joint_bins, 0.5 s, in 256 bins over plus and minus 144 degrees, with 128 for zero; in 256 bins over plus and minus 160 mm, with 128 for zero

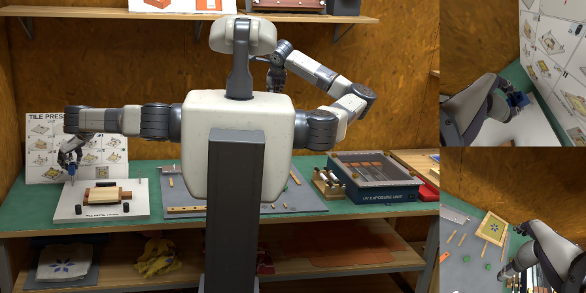R joints 91 33 -67 97 -119 94 -123, 612 -125 405, 0 0 -100, 100 0 0, 96, tips 15 -12 123, 21 106 124, 4 106 125, -13 107 122, -28 104 102. L joints 70 60 -88 55 54 -79 107, 538 662 100, 0 0 -100, 22 -97 0, 19, tips 16 -28 124, 24 -61 126, 7 -62 125, -10 -43 56, -22 -42 51. Torso joints 821. Base. Camera -1159 2 869, 93 3 -36, 5 -100 4

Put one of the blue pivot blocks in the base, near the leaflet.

128 128 128 128 128 128 128 255 128 128 128 128 128 128 128 128 128 128 128 128 128 128 128 127 128 128 128 128 130 129 11 128 128 128 128 128 128 128 128 128 128 128 128 128 128 128 128 128 128 128
